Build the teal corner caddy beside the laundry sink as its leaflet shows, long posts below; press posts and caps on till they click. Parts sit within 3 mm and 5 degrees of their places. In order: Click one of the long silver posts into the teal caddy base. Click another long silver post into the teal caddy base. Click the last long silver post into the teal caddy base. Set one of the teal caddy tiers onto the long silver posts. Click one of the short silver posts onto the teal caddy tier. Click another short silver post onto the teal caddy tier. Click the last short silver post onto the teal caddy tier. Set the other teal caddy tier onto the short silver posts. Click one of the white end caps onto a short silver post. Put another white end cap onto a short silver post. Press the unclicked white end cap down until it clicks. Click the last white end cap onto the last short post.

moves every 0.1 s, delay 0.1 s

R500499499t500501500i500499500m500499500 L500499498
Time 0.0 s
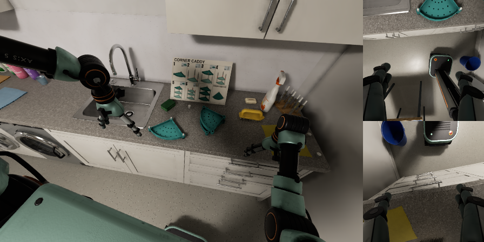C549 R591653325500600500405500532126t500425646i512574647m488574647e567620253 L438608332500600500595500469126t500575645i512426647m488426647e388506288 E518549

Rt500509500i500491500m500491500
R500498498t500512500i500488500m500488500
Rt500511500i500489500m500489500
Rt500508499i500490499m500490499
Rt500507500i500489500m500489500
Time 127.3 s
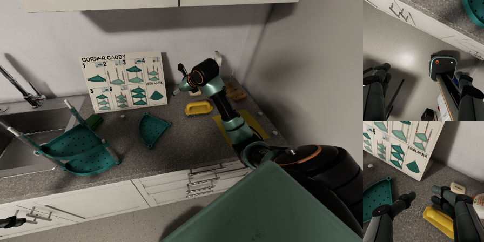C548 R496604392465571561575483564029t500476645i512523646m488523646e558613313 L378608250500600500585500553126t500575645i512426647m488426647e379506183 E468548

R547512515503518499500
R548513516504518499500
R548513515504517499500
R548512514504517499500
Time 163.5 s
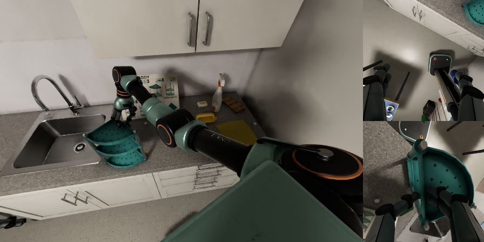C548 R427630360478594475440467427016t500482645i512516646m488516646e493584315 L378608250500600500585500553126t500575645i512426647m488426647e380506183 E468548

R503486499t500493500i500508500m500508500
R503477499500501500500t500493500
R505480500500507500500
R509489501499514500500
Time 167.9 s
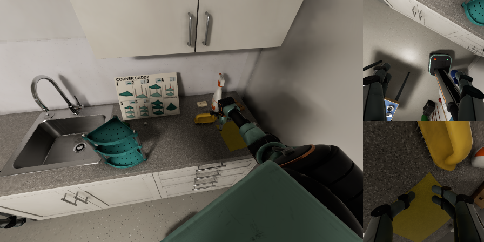C548 R565681400514597522535474590032t500475645i512524646m488524646e571611310 L378608250500600500585500553126t500575645i512426647m488426647e379506183 E468548

R547502488501518501500
R549499486501518501500
R550496484501518501500
R546495483501517501500
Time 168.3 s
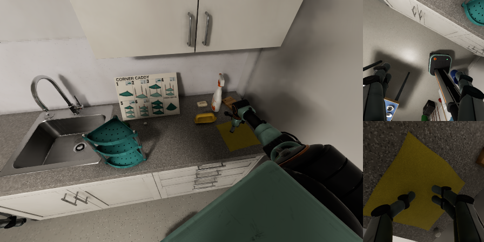C548 R586682395518596519560474576032t500475645i512524646m488524646e582606307 L378608250500600500585500553126t500575645i512426647m488426647e379506183 E468548

R528496489500510500500
R509497496500503500500
hold
hold
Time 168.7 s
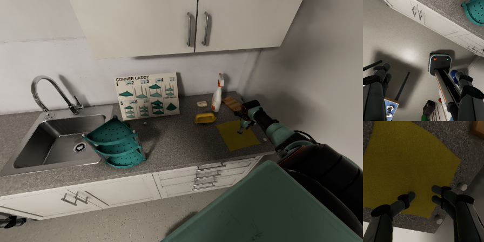C548 R596681391520597517569474568032t500475645i512524646m488524646e590602305 L378608250500600500585500553126t500575645i512426647m488426647e379506184 E468548

hold
hold
R500500498
R500500498
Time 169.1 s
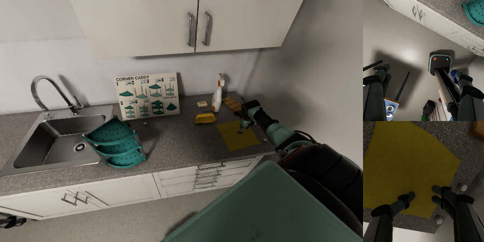C548 R596681391520596517569474568032t500475645i512524646m488524646e590602305 L378608250500600500585500553126t500575645i512426647m488426647e379506183 E468548

hold
hold
R520495490500508500500
R540492482501516501500
R547490480501518501500
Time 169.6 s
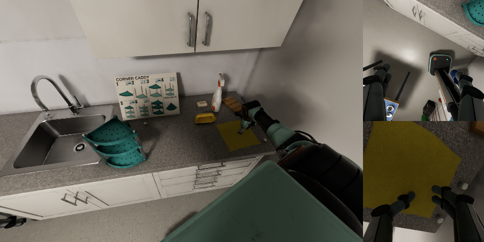C548 R599681389521596516572474564032t500475645i512524646m488524646e592601304 L378608250500600500585500553126t500575645i512426647m488426647e379506183 E468548

R544491479501519501500
R538492482501519501500
R532494485500518500500
R524498488500517500500
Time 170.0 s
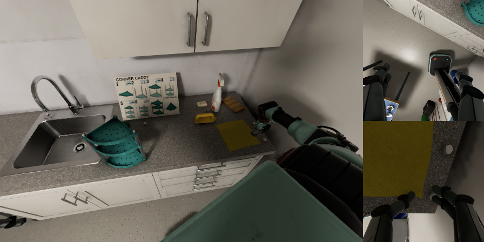C548 R619677381524597510589474538032t500475645i512524646m488524646e603590301 L378608250500600500585500553126t500575645i512426647m488426647e378506184 E468548

R516501492500515500500
R509506495500511500500
R506510497500507500500
R503506499
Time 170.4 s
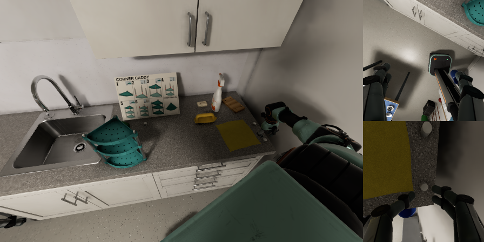C548 R626679378525597505595475519032t500475645i512524646m488524646e601592302 L378608250500600500585500553126t500575645i512426647m488426647e379506183 E468548

R500501499
hold
hold
hold
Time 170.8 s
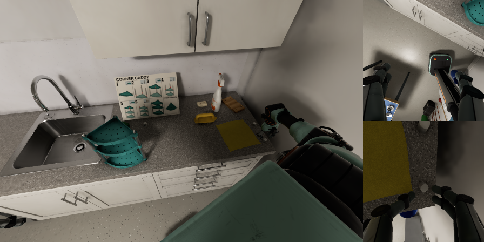C548 R627681378525597505595474518032t500475645i512524646m488524646e600593303 L378608250500600500585500553126t500575645i512426647m488426647e379506183 E468548

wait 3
R500498499
hold
hold
R500499499
R500502499
R501508498
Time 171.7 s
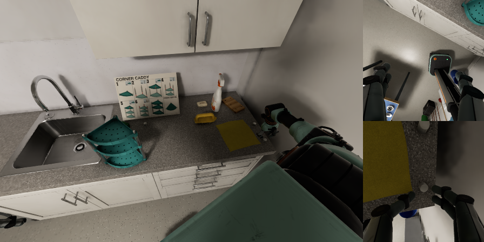C548 R627681378525597505595474518032t500475645i512524646m488524646e600592303 L378608250500600500585500553126t500575645i512426647m488426647e379506183 E468548

R503514497
R504518498
R504516499500500499500
R503513500
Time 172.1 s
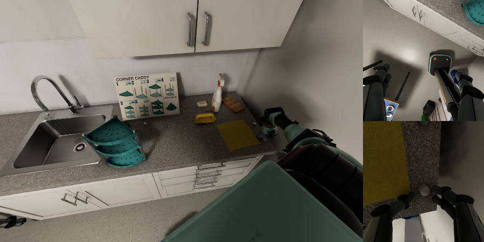C548 R628687378525597505595474518032t500475645i512524646m488524646e596596305 L378608250500600500585500553126t500575645i512426647m488426647e379506183 E468548

R502509499
hold
Rt500499501
Rt500498501
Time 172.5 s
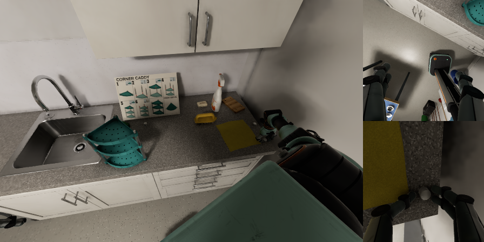C548 R629690378526596505595474519030t500476645i512524646m488524646e592599308 L378608250500600500585500553126t500575645i512426647m488426647e379506184 E468548

hold
Rt500503501i500496500m500496500
hold
Ri500496500m500496500
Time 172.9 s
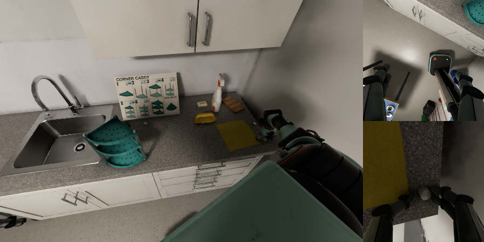C548 R629690378526597505595474519026t500478645i512522646m488522646e592599308 L378608250500600500585500553126t500575645i512426647m488426647e379506184 E468548

Rt500504500i500496500m500496500
Rt500504500i500496500m500496500
Rt500504500i500496500m500496500
Rt500504500i500496500m500496500
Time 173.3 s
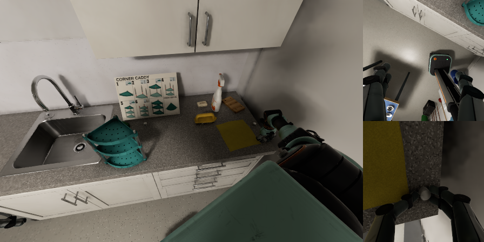C548 R629690378526597505595474519018t500483645i512518646m488518646e592599307 L378608250500600500585500553126t500575645i512426647m488426647e379506184 E468548

Rt500503500i500495500m500496500
Rt500498500i500501500m500495500
Rt500504499i500496499m500496499
Rt500515493i500488495m500489495
Rt500525487i500480491m500482491
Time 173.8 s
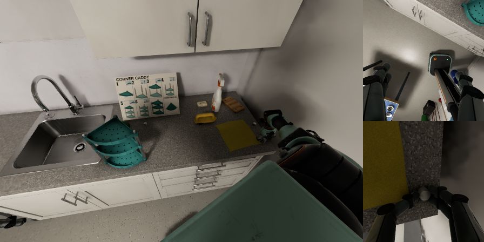C548 R629690378526596505595474519015t500484645i512517647m488515647e591599307 L378608250500600500585500553126t500575645i512426647m488426647e379506184 E468548

hold
Rt500521489i500483493m500484493
Rt500521490i500483493
Ri500482493m500483493
Rt500522489
R500494499500499500500
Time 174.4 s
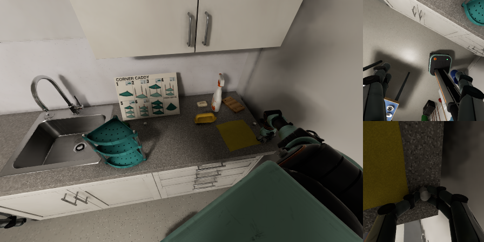C548 R629691378526596505595474519010t500487644i512515646m488514646e591599307 L378608250500600500585500553126t500575645i512426647m488426647e379506183 E468548

R499487499500497500500t500523488i500481492m500482492
R492482499500492500500i500480491m500481492
R480481499500487500500t500524487m500481491
R467482498500484501500
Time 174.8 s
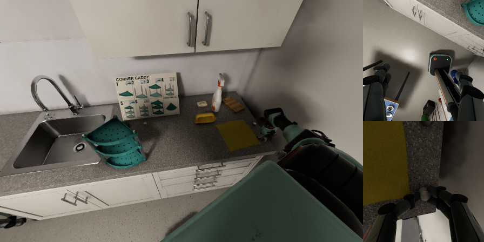C548 R627686378526596506593473525010t500487644i512515646m488514646e597596303 L378608250500600500585500553126t500575645i512426647m488426647e379506183 E468548

R456482498500482501500
R450482499499482500500
R449483499499483500500
R449484499499484501500
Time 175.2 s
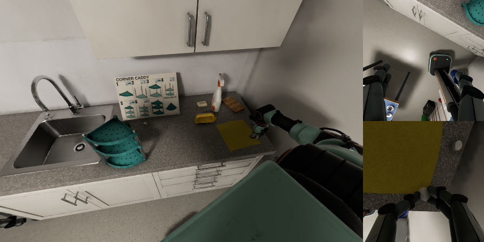C548 R607678378523596513582473550010t500487644i512515646m488514646e605590298 L378608250500600500585500553126t500575645i512426647m488426647e379506184 E468548

R448484499499485501500
R449485499499485500500
R449485498499485500500
R448485498500485501500
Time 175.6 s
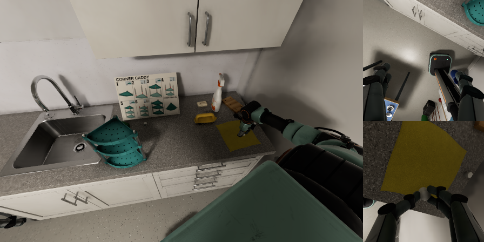C548 R584672378520597517568474569010t500487644i512515646m488514646e602594298 L378608250500600500585500553126t500575645i512426647m488426647e379506183 E468548

R448484498500484500500
R449484498499484500500
R449485498499484500500
R448484498500484500500
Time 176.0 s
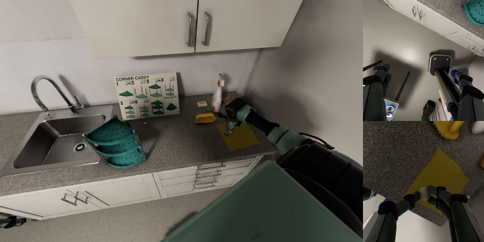C548 R561665378515597520550475583010t500487644i512515646m488514646e593605298 L378608250500600500585500553126t500575645i512426647m488426647e379506184 E468548

R449483498500483500500
R451483497499483500500
R449483497499482500500
R449482496500481500500
